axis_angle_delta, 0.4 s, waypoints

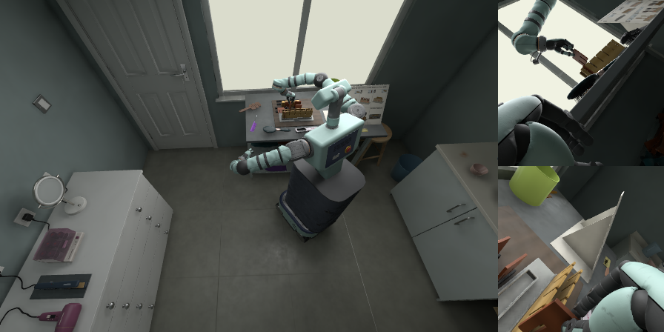R 553 -136 942, -5 -8 -100, -53 -84 9, 0, tips 13 32 105, 14 45 106, 6 38 53. L 463 296 706, 35 -60 -71, -24 68 -69, 18, tips 13 -24 105, 18 -55 105, 3 -55 106. Base. Camera -398 812 1996, 49 -28 -82, -54 -84 -4

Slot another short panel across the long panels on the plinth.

right position: 0.0 -0.1 -2.5; rotation: -0.49 0.07 -0.87 1.1; thumb: 0.2 0.9 -0.3; index: 0.1 -0.9 -0.3; middle: 0.0 0.0 0.0
left position: 0.0 0.0 0.0; gripper: 1.8; thumb: 0.0 0.0 0.0; index: 0.0 -0.1 0.0; middle: 0.0 0.0 0.0
base: 0.0 0.0 0.0
